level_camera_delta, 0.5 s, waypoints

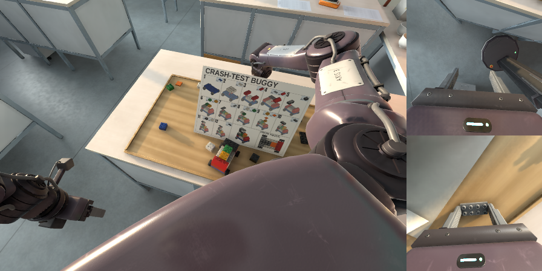R 247 654 587, 0 100 -1, -44 1 90, 63. L -332 511 54, 0 100 0, 99 0 -15, 74. Base. Head -30 59. Camera 679, 0 86 51, 100 0 0

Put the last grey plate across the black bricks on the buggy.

R471325539500523501488 L500500500500500500500 B500500500
